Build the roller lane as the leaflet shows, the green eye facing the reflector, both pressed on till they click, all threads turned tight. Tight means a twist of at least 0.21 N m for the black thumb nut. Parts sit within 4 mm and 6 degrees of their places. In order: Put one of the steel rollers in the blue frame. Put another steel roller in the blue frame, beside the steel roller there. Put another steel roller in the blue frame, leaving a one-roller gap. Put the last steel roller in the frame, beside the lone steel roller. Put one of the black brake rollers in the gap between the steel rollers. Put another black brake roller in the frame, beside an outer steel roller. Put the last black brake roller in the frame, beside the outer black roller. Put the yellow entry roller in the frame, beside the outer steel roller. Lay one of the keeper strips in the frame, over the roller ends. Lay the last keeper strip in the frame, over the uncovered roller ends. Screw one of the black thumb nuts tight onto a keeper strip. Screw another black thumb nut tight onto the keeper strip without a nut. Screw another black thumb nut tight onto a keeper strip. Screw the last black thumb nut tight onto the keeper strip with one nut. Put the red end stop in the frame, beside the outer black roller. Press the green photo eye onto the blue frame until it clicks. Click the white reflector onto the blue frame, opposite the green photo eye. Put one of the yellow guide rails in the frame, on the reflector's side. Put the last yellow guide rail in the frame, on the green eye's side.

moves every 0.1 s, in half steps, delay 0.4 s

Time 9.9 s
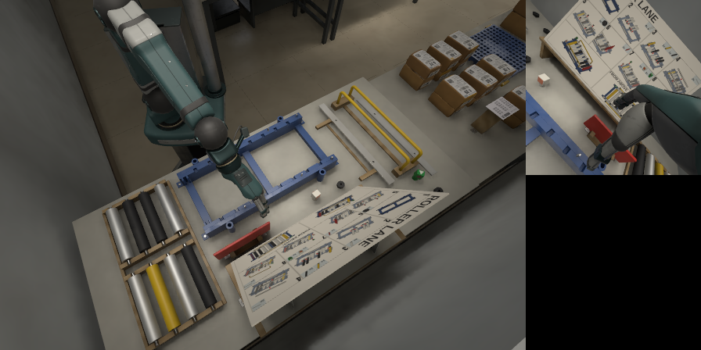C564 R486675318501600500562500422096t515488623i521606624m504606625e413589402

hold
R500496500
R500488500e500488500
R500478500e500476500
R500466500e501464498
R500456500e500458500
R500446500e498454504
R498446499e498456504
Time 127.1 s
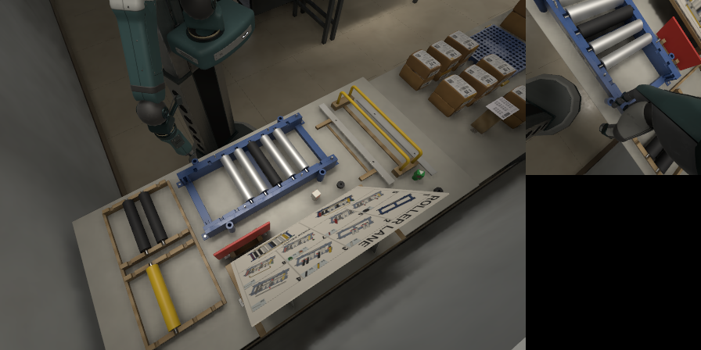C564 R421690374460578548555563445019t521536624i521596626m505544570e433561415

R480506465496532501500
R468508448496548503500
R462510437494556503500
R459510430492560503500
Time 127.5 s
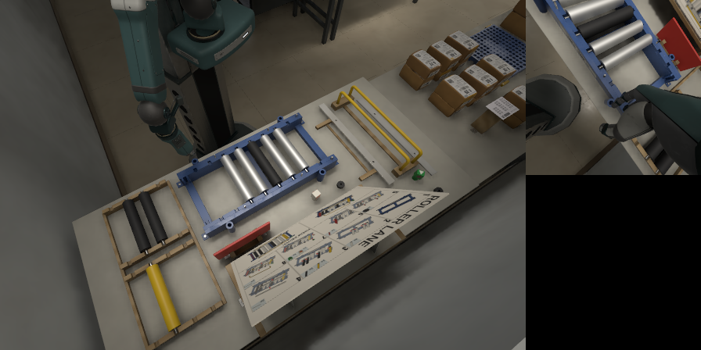C564 R421690374460578548555563445019t521536624i521596626m505544570e433561414

R459510430492562503500
R456510432490562501500
R454512432490562501500
R454512434490562501500
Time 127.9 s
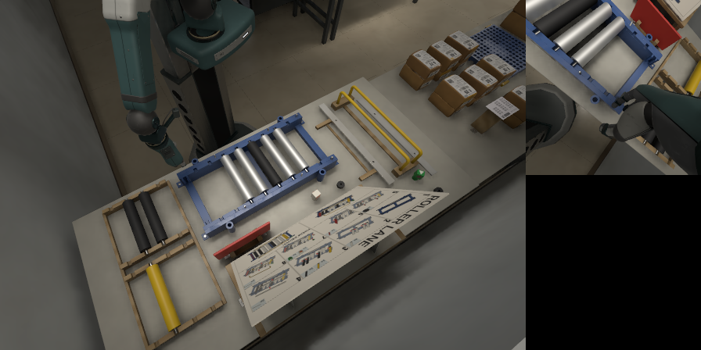C564 R414692361480580557527561425019t521536624i521596626m505544570e428567409

R454510434490562501500
R452510433490562499500
R452510433488562498500
R452512433488562498500
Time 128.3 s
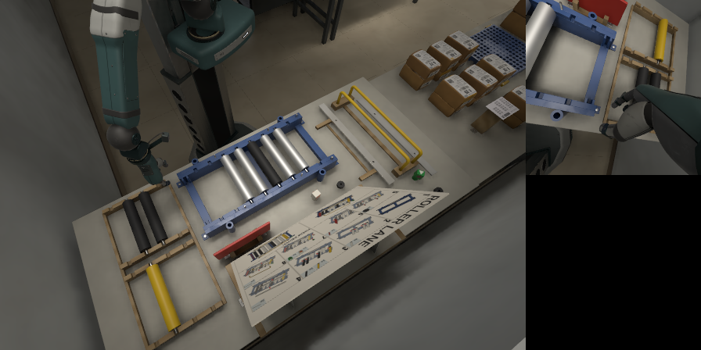C564 R407694348502582557495557418019t521536624i521596626m505544570e422575404

R452512435488562498500
R452512435488562496500
R452512437488560496500
R457516444488554496500
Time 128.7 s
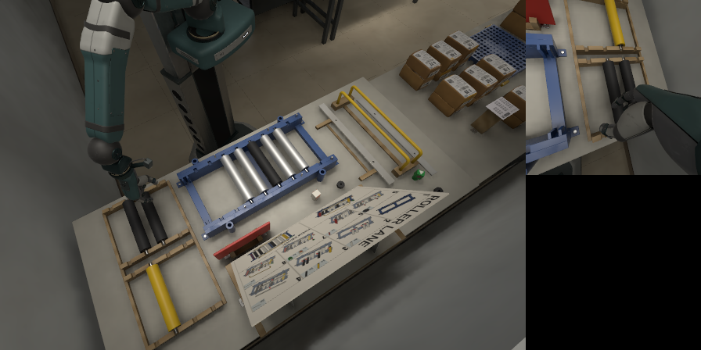C564 R398696334526586544459551425019t521536624i521596626m505544570e417584400

R466520453488544496500
R479524473492526499500
R489524489496512499500
R496514498
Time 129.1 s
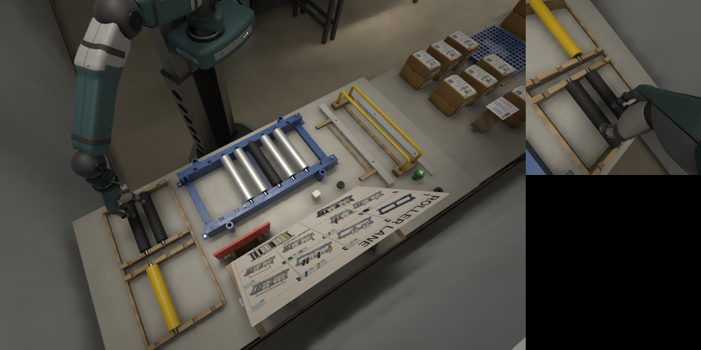C564 R389699320544587522431548445019t521536624i521596626m505544570e412595397

hold
hold
R498520500
R494542497
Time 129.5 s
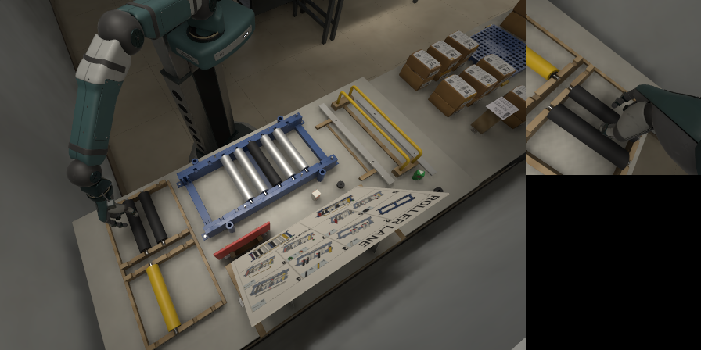C564 R385704314548587511424547456019t521536624i521596626m505544570e411601395

R494554497
R498550500
R504538502
R505524505
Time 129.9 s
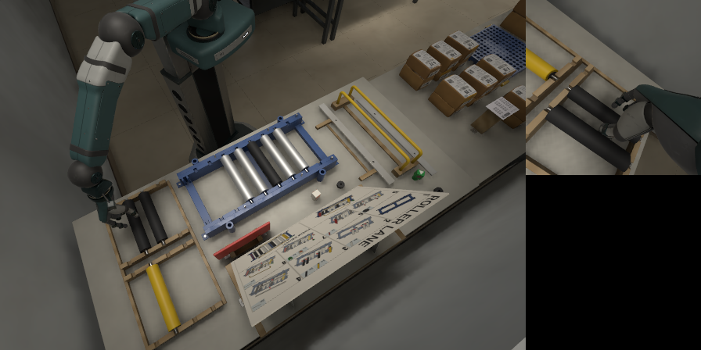C564 R385707314548587510424547456019t521536624i521596626m505544570e410604395

R504512502
hold
Ri500500499
hold
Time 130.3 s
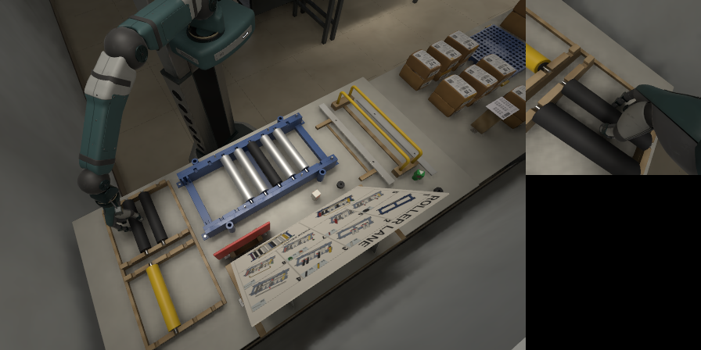C564 R384716314548587511424547456019t521536624i521596626m505544570e410610393

Rt500509498
Rt501518494i500493500
Ri500480500
Rt502522490
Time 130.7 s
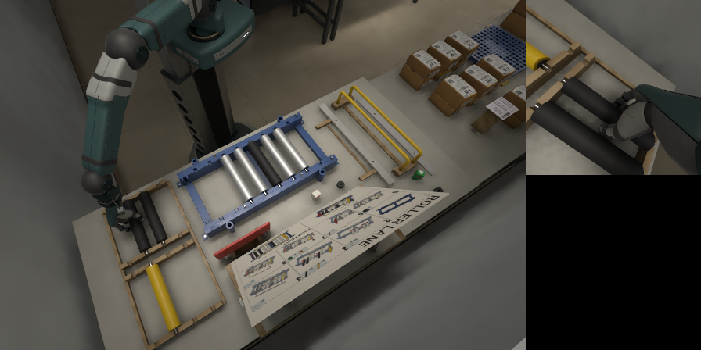C564 R384716314547588510423546455019t521536624i521595625m505544570e410610394

Rt502527487m500500501
Rt502528486m500501501
Rm500501501
Rt503526486m500501501
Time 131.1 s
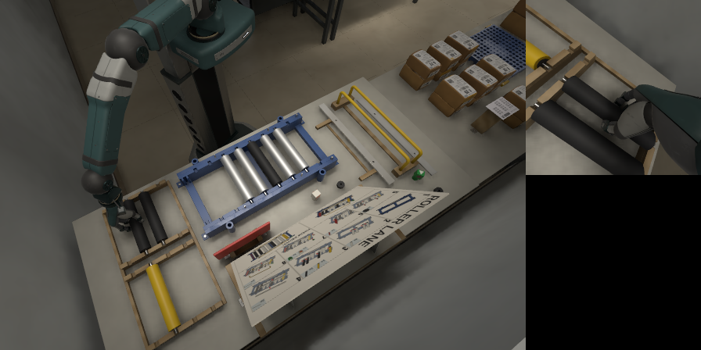C564 R385717314547587510424547455009t521543623i522589625m505544570e410610393

Rt504525487i499484500m500501502
Rt505525487
hold
hold
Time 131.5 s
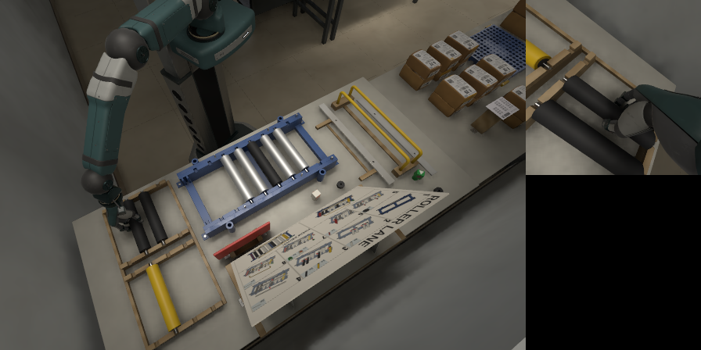C564 R385716314547587510424547455008t521545623i522591625m505545571e410610393

R498486498
R500468498
R508438501t505523487
R523418509500502500500t506522488m500501501
R554426523500502498500t503519489i500479500m500501501
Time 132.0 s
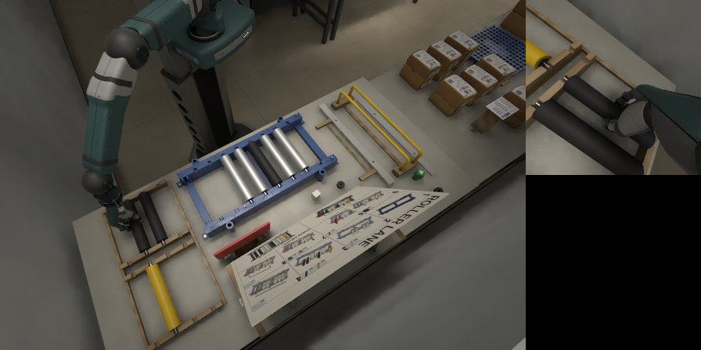C564 R385716315547587511424547455008t522546623i521592625m505546572e410609394

R580448534501502496500t500519490m500502502
R597464543501504496500t498518490
R599470545502504496500t497518490
R601474547502502496500
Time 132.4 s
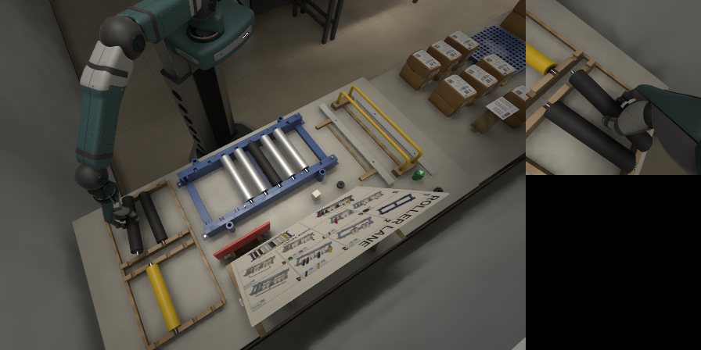C564 R388704316548587510424547456006t526550621i521595625m505547573e413596396

R601478545502500496500
R601484545502500496500
R603488545502500496500
R603492545502500496500
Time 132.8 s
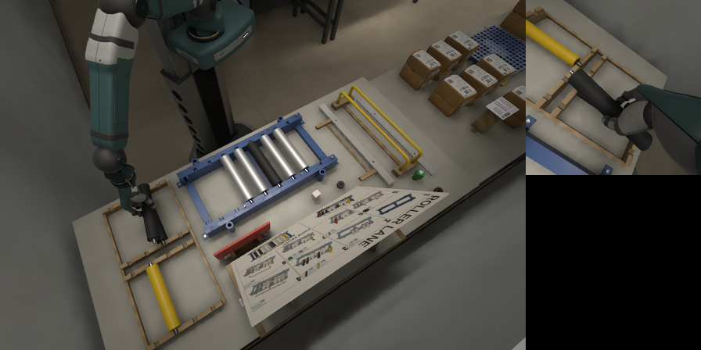C564 R408697325551586510424550458007t524550621i522595625m505548574e423580400

R603496543502498496500
R603500545502496496500
R601504545502496496500
R590512540502496498500
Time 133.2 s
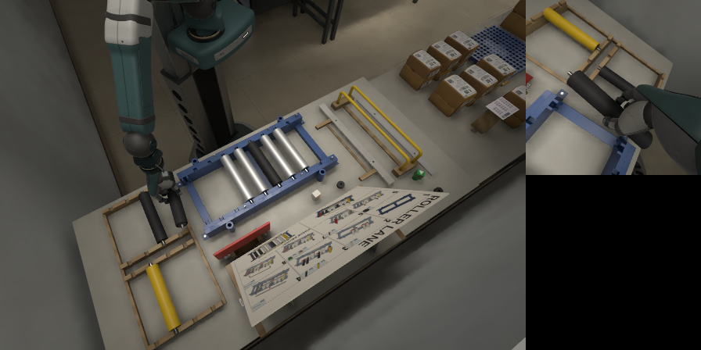C564 R429695334553584511425552459007t523549621i522595625m505549574e433571405

R573518531502496498500
R544522518
R519522508
hold
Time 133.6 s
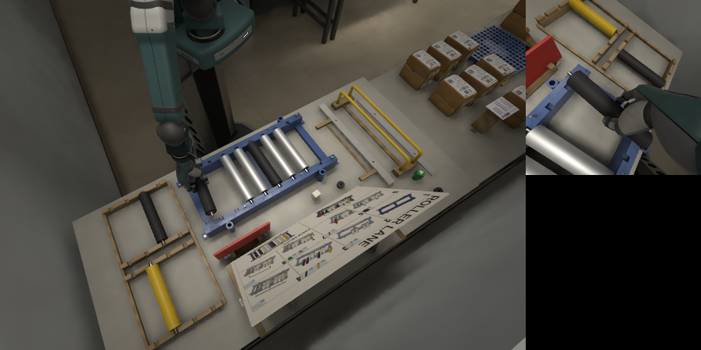C564 R450695344554583514427555459007t523550621i522595625m505549574e443567407

R500502500
R498498500
hold
hold
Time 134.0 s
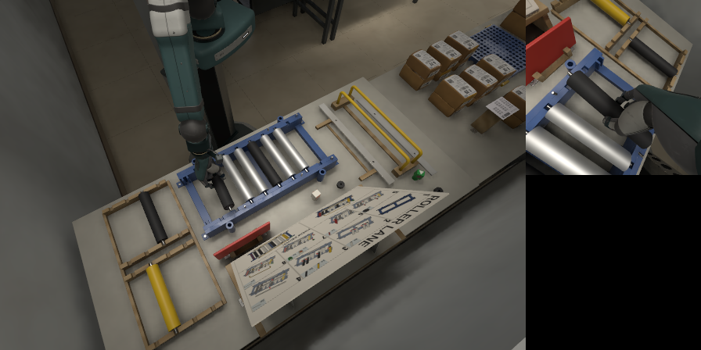C564 R459700347555582515428556458007t523549621i522595625m505549574e447569406

hold
R502506502500494500500
R505516507502490502500
R505524507504488502500
R503526506502490502500
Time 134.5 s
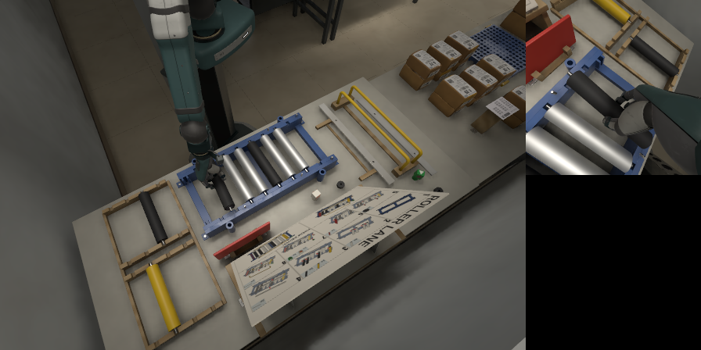C564 R458700347555582515428556458007t523549621i522595625m505549574e447569405

R501524504
R500520502500498500500
R498510500
R498504500
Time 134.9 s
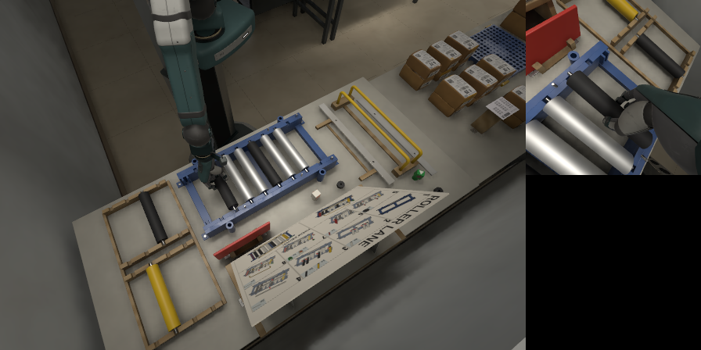C564 R460705348553582521431556454007t523549621i522595625m505549574e447572403

Rt503518490
Rm500501501
Rt503518490m500502502
Rt503518490
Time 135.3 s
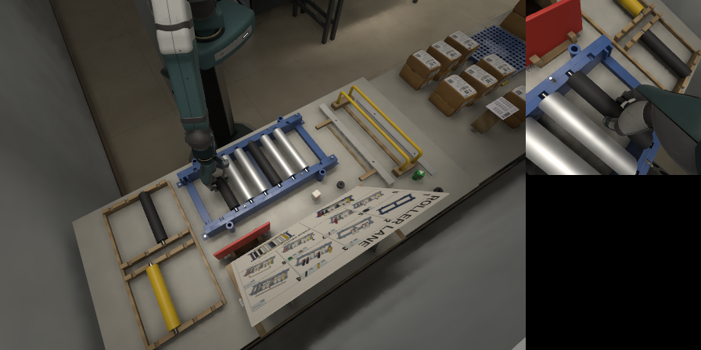C564 R460708349552582522431556453007t523549621i521595625m505548574e448575401

Rt502490504i500502500m500493498
Rt501469506i500503500m500494495
Rt500462505i500504500
R500500502t498476503
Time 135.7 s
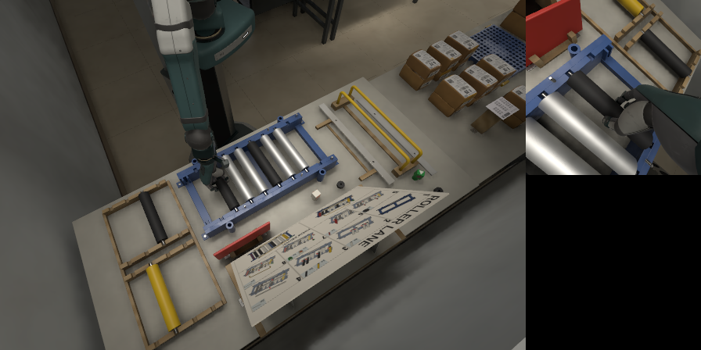C564 R460708349552582522431556453008t524549621i522595625m505549574e448575401

Rt496497500i500499500
Rt497514499
Rt498517498i500497501
Rt497520496
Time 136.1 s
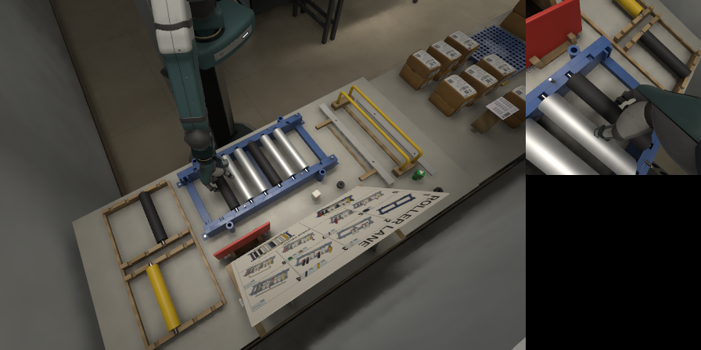C564 R459708349552582521431556453040t524516628i522599625m505543570e447574401

Rt496518496i499497501
Rt499512496i499496500
Rt501500500i499496500
Rt502494502
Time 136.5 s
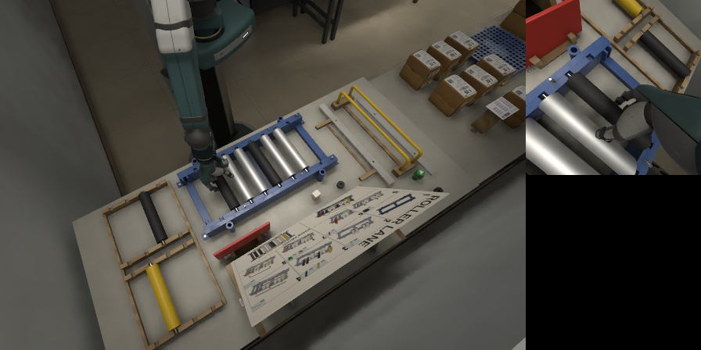C564 R459708349553582521431556453023t520532626i522597625m505543570e447574402

Rt502492502
hold
Ri500498501
Ri501498501
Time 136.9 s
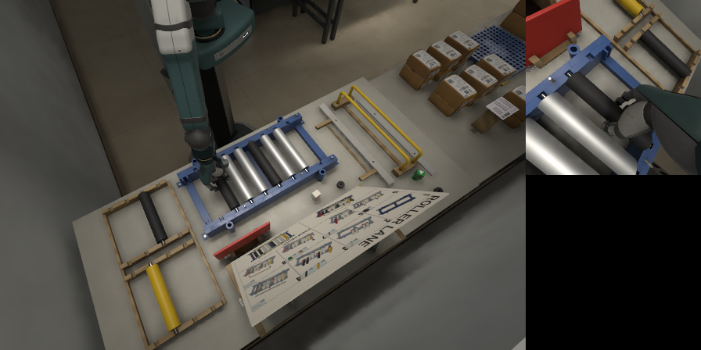C564 R459708349552582521431556453015t520540624i521596625m505543570e447574401

Ri501498501
Ri501498500
R498492498
R493482495500502500500
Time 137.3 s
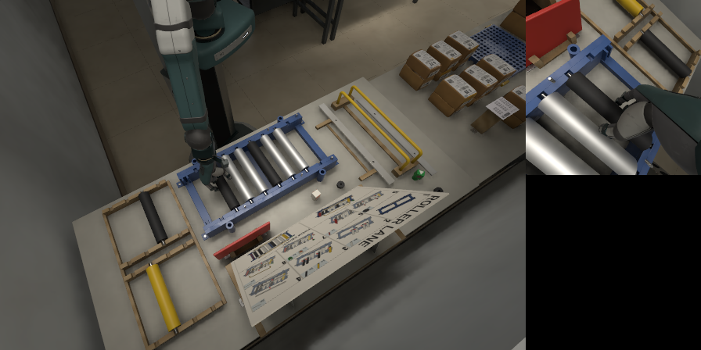C564 R459708349552582521431556453020t521535625i521596625m505543570e447574401

R491464495
R494448497i499496500
R476448497500490502500
R448458493498478504500i499499500
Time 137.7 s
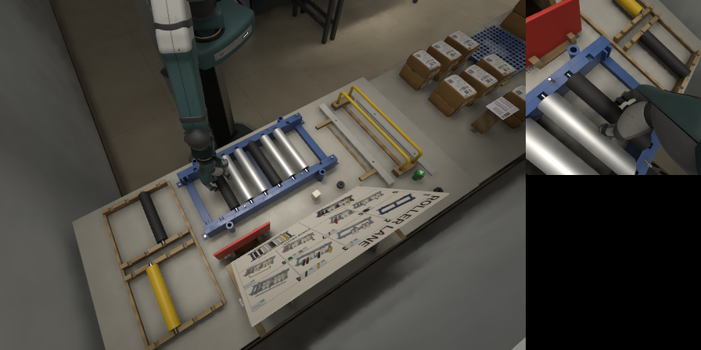C564 R459707348553582521431556454020t521535625i522597625m505543570e447574402

R429476491497470506500i500502500
R429490491497470506500t499501500
R450498496498478504500i500502500
hold
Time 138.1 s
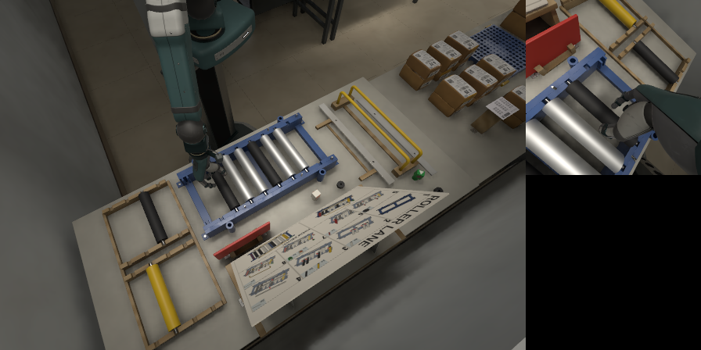C564 R453697347550583524434554449019t521535625i521593625m505543570e444568407

hold
R500500500500500500500
hold
hold
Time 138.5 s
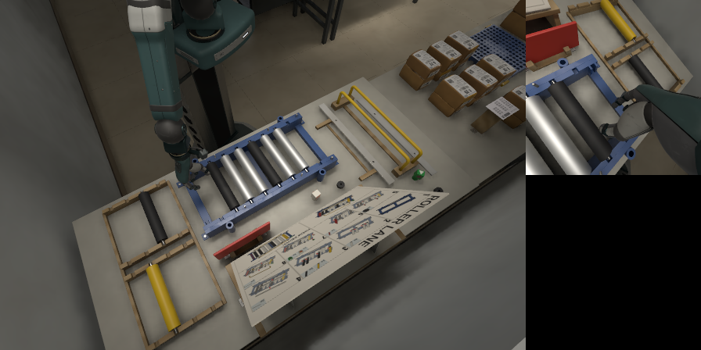C564 R442695346543585530441552438019t520535625i521596625m505543570e439568407

hold
hold
B501500498
B508500490
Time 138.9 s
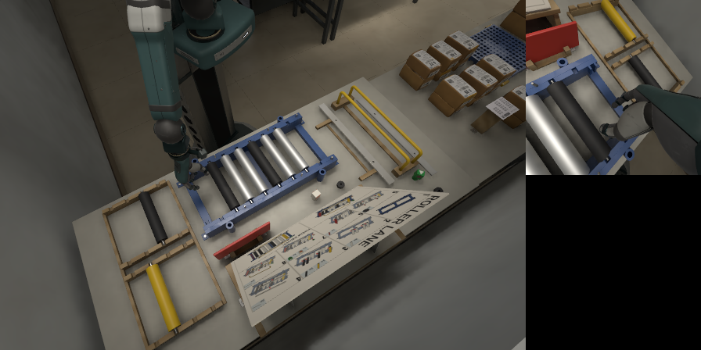C564 R442695346543585530441552438019t520536625i521596625m505543570e439568407

B519500476
R500502498 B532499460
B542498446
B551497435
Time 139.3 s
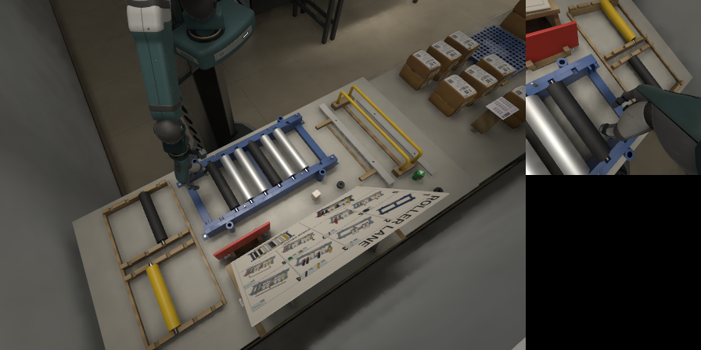C564 R442695346544585529440552438019t520536625i521596625m505543570e439568406

B556496429
B559496426
R498500498 B559496427
B557496430
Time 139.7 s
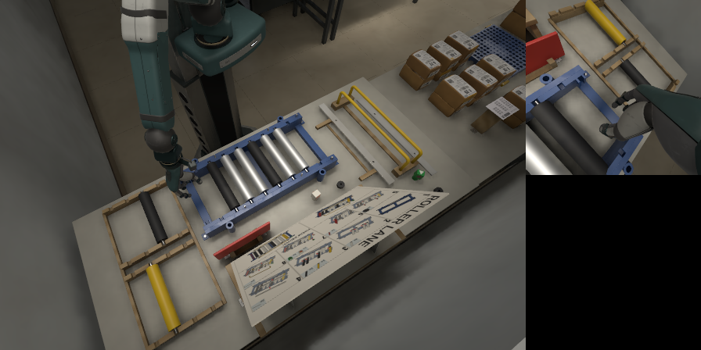C564 R434695335547585523432551448019t520536625i521596625m505543570e440568395

R498500500 B551497436
B543498447
R501500502 B533498460
B521499473
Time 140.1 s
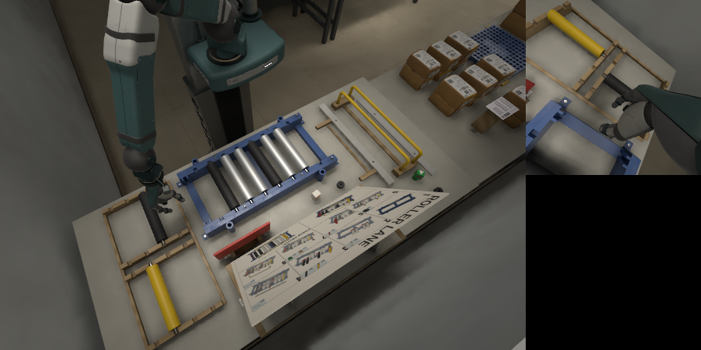C564 R420695320551585512422551463019t520536625i521596625m505543570e439568378

R501500502 B509499489
R503498501
hold
hold
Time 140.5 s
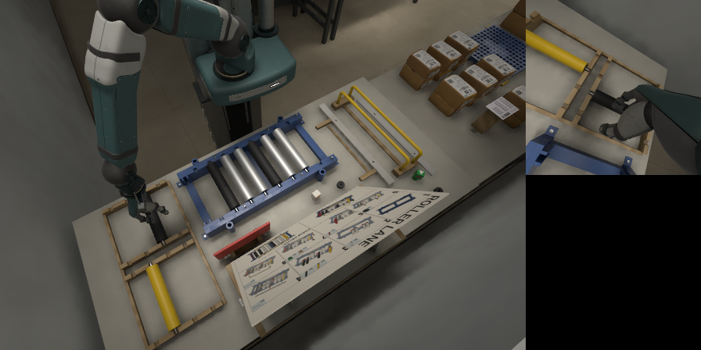C564 R411696313552585506418552474019t520536625i521596625m505543570e437568368

hold
hold
hold
R485504510501492502500 B500500500
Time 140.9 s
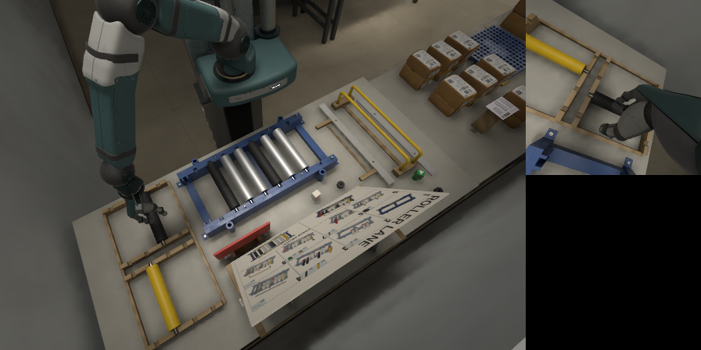C564 R412696313552585505418552474019t520536625i521596625m505543570e437568368

R465510520500484504500
R449516528500476506500
R444518532500472506500
R451522530500476506500
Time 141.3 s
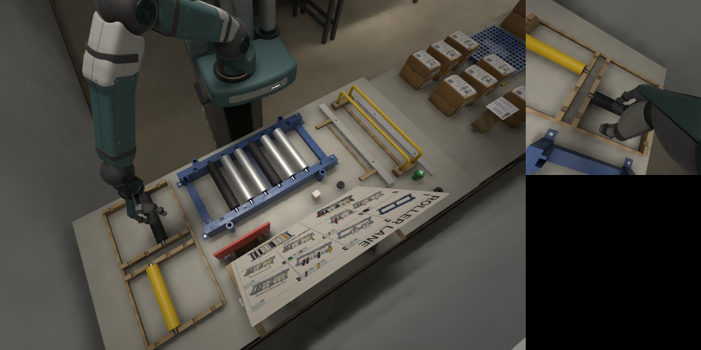C564 R411696314552585506419551472019t520536625i521596625m505543570e436568368

R466526522500484504500
R481524512501492502500
R493518505
R498510501
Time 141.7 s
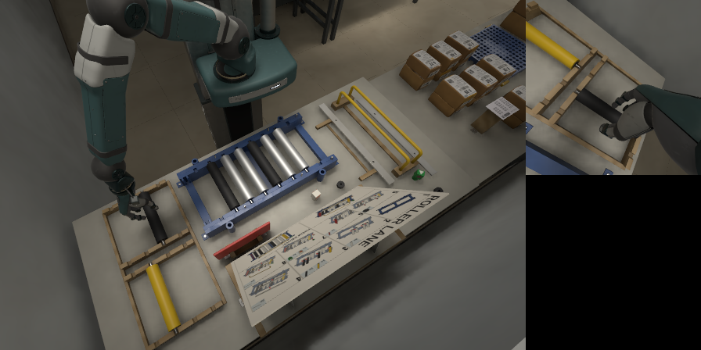C564 R400700320546588515423548459019t520536625i521596625m505543570e431571370

hold
hold
hold
R497520499
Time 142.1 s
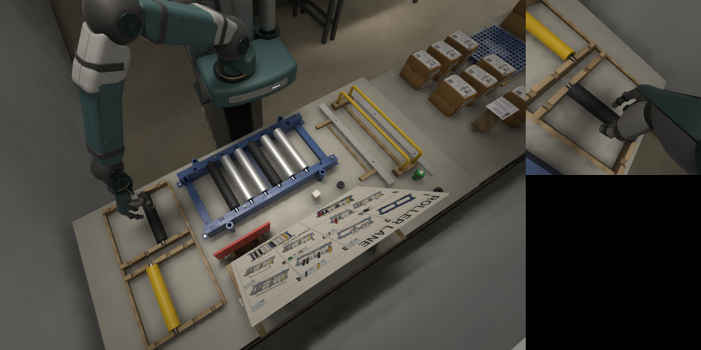C564 R397704321544588518424547456019t520536625i521596625m505543570e428573369

R497542497498498501500
R497554499
R500552500
R503538503
R505524502
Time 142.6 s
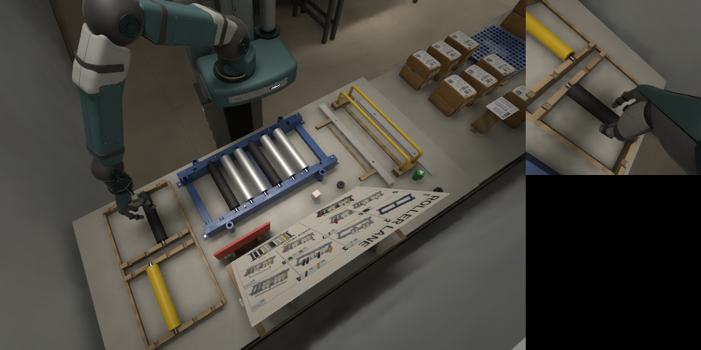C564 R397706321544588517424547456019t520536625i521596625m505543570e427576367

R503512501
hold
hold
R503502501t502518493i500499500
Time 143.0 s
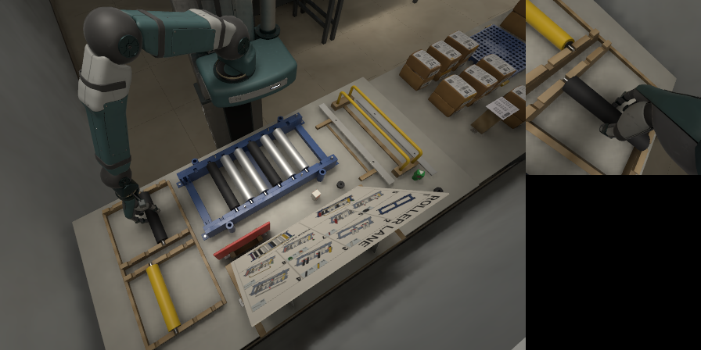C564 R397716321544588517424547455019t520536625i521596625m505543570e425582365

Ri500485500
Rt502516494
Rt502521490i500489500
Rt502526487m500499498
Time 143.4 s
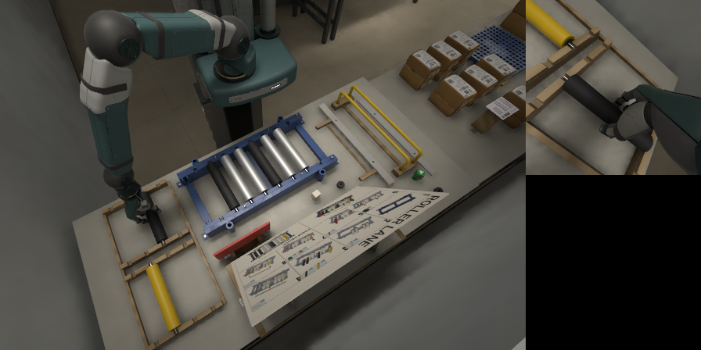C564 R397716321543588517424546455018t520536625i521595625m505543570e425582365

R499500498500500500500t503525487m500498498
Rm500497497
Rt504523487i500489500
Rt505523487
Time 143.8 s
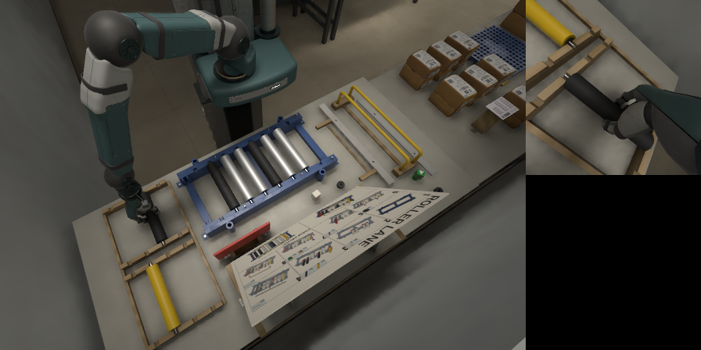C564 R398717322544588517424547455007t521544622i521590625m505543569e425582364

Rt506523487
hold
hold
R497486497
R497468499
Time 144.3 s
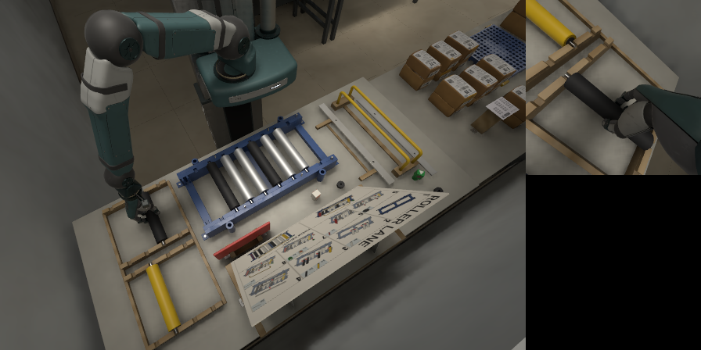C564 R398717322544588518424547455005t522545622i521591625m505541567e425582364

R502440499
R516422507i499487500m500499499
R544422515499504498500t501519489i500485500
R572436526500504496500t498516491i500482501m500499498
R590452532502504495500t497515492m500498497
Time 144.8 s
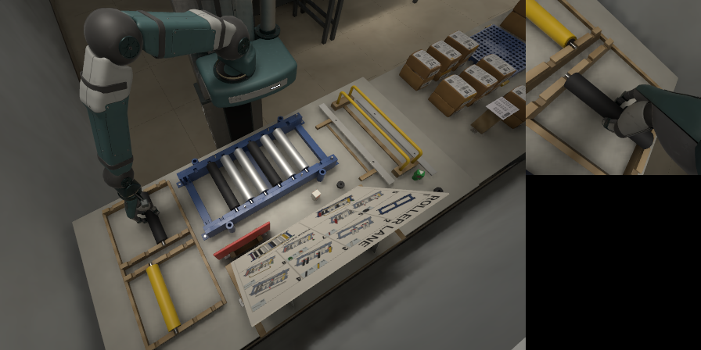C564 R398713322544588518424547455004t524548621i522593625m505541567e426578366

R595464536t497515492m500498497
R598474537502502495500
R600484536502500495500
R600494536502498495500
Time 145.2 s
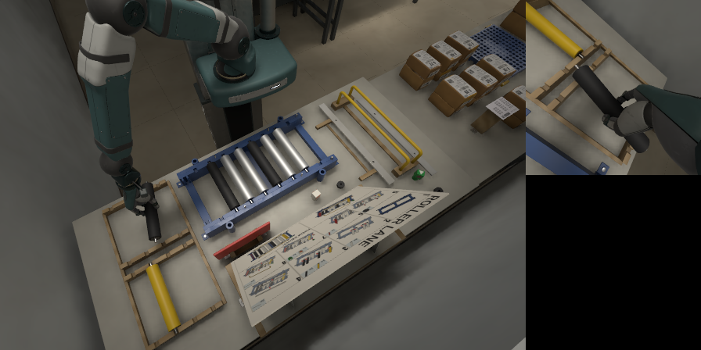C564 R408699326546587517424548457002t525551620i521596624m505539565e436564373

R599502534503498497500t503515492
R587512531503498497500t504515492
R570522525503496497500t505515492
R540526515
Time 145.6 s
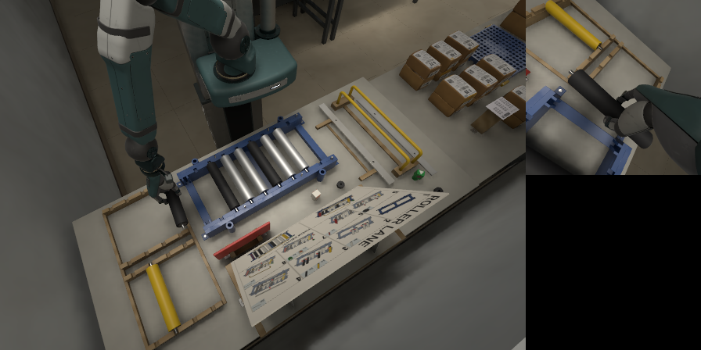C564 R429694333548586518425551458001t522550620i521596624m505538563e446557376

R517522504
R503512501t500515492
Rt499515492
Rt498515492
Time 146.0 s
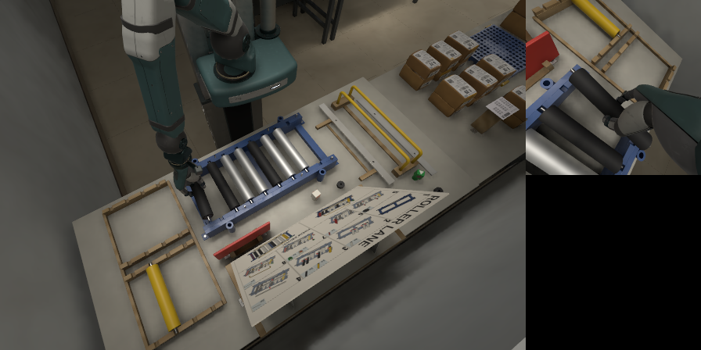C564 R445698340550584521427554457001t526550620i521595624m505538563e451557374

Rt498515492
Rt498516492
R501502502498496501500
R501504504497490503500
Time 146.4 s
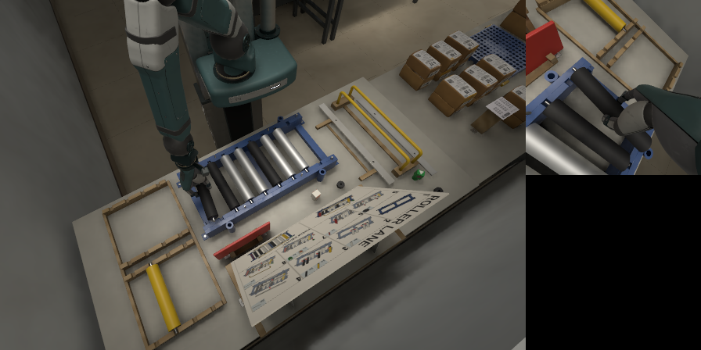C564 R446700340550584521427554457001t526550621i521595624m505538563e451558372

R505510507495484504500
R505514509493482505500
R505522507495486504500
R502528506499492503500
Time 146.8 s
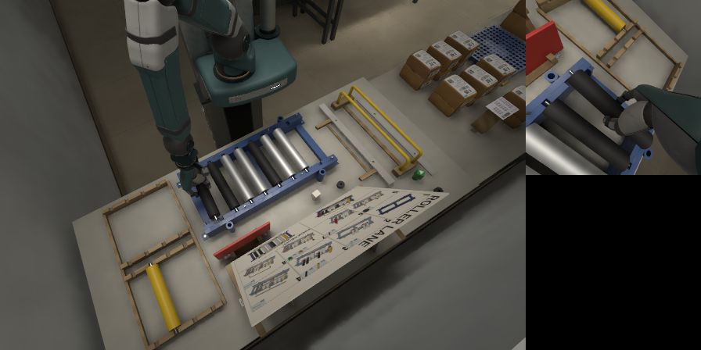C564 R446701340549584521428553456001t523550621i521596624m505538563e451558372

R501526502
R500520500
R501516502t503516492
Rt504517491
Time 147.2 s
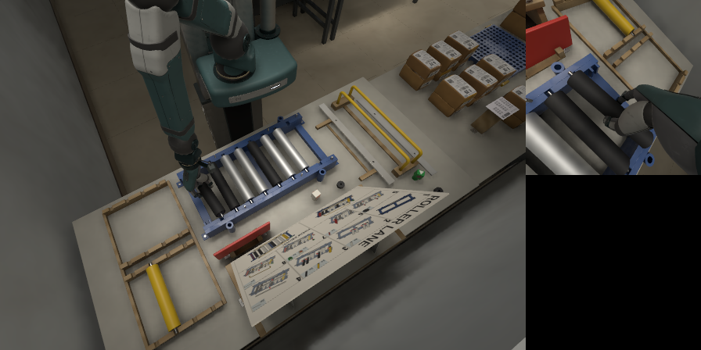C564 R447705342545586524432550447001t522550621i521596624m505538563e450561368

Rt504517491
hold
hold
R504504500
